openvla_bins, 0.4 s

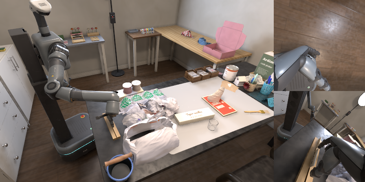R -173 196 1022, 4 80 60, -32 -56 76, 53, tips 16 0 124, 28 93 125, 6 44 75, -13 40 66. L -674 26 1787, 91 40 13, 35 -55 -75, 96, tips 17 13 122, 29 -106 123, 6 -107 125, -18 -107 121. Base. Camera 1570, -1 -81 -59

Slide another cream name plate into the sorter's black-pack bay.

130 134 127 128 128 128 140 128 128 128 128 128 128 128 128 128 128 128 128 128 128 128 128 128 128 255 128 128 128 128 128 128 128 128 128 128 128 128 128 128 128
